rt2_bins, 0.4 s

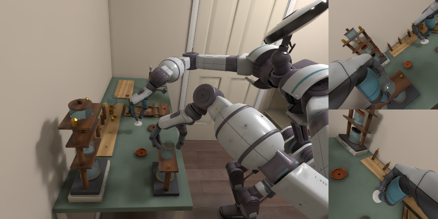R 781 -106 98, 1 -1 -100, 97 24 0, 1, tips 22 46 153, 33 67 154, 9 68 155. L 649 238 185, 0 1 -100, -99 13 0, 54, tips 21 -19 153, 34 -93 155, 9 -94 155. Base. Camera 745 845 679, -10 -87 -49, -99 7 8

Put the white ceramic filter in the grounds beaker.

0 107 182 172 128 128 147 255 128 128 128 128 128 128 128 128 128 128 132 161 128 128 127 121 128 127 128 128 126 128 128 126 128 128 128 128
